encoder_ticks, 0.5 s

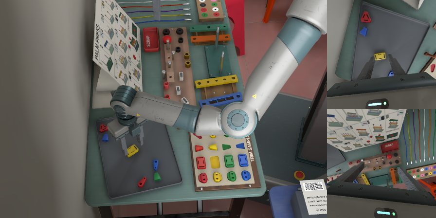R joints 90 4 -100 84 -89 80 -100, 597 85 977, 0 0 -100, 0 -100 0, 128. L joints 22 48 -17 76 51 -91 -33, 548 574 760, -1 -1 -100, -56 -83 2, 53. Torso joints 784. Camera 170 1289 2029, 21 -57 -80, -95 -32 -2
3073,2093,912,3000,1036,2961,906,128,2300,2598,1855,2915,2630,1015,1670,53,784

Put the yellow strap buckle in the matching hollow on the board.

3073,2093,912,2999,1036,2961,905,128,2305,2590,1849,2898,2616,1033,1671,53,784
